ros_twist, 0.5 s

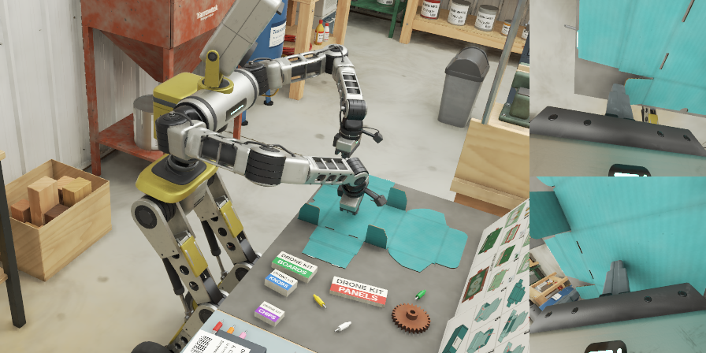R 488 60 16, -1 50 -87, 3 -87 -50, 0. L 390 218 34, 0 -3 -100, 2 -100 3, 0. Base. Camera 842 -1420 1020, -34 78 -53, 89 45 9

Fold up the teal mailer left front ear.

right_twist: {linear: {x: 0.000, y: 0.000, z: -0.001}, angular: {x: 0.00, y: 0.00, z: 0.00}}
right_gripper: {position: 0.000}
left_twist: {linear: {x: 0.001, y: -0.067, z: 0.033}, angular: {x: -0.66, y: 0.00, z: -0.01}}
left_gripper: {position: 0.000}
cmd_vel: {linear: {x: 0.000, y: 0.000}, angular: {z: 0.000}}
